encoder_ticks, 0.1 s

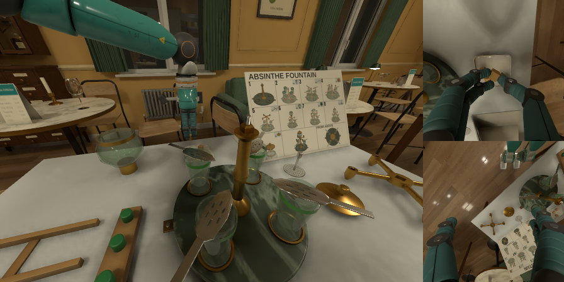R joints 107 83 -50 112 122 -115 -26, 350 -266 459, 0 0 -100, 0 100 0, 126, tips 0 -75 146, 12 74 147, -12 74 147. L joints 81 59 -78 80 -92 74 69, 542 278 87, 1 0 -100, 87 50 1, 7, tips 0 15 145, 12 -12 147, -12 -5 145. Torso joints 466. Base. Head 25 30. Camera 189 38 300, 79 37 -50, 42 -91 0
3268,2997,1477,3322,3438,739,1747,126,0,-75,146,12,74,147,-12,74,147,2967,2722,1163,2964,999,2892,2831,7,0,15,145,12,-12,147,-12,-5,145,466,0,0,2048,2332,2389

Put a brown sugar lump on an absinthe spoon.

3268,2997,1477,3322,3438,739,1748,126,0,-75,146,12,74,147,-12,74,147,2982,2752,1170,3055,1004,2915,2690,0,0,11,144,12,-6,145,-12,-6,145,466,0,0,2048,2332,2389
